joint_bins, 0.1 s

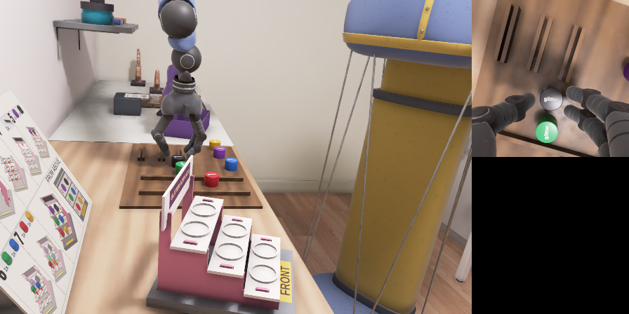R joints 85 52 -123 110 -63 -17 -13, 589 -389 839, -5 -12 -99, -94 35 0, 43, tips 0 -34 177, 15 32 178, -15 32 178. Torso joints 883. Base. Camera 1211 423 1198, -69 -64 -34, -71 70 10

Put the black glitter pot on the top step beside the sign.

127 127 128 127 129 128 127 72 128 128 128 128 128 128 128 128 128 128 128 128 128
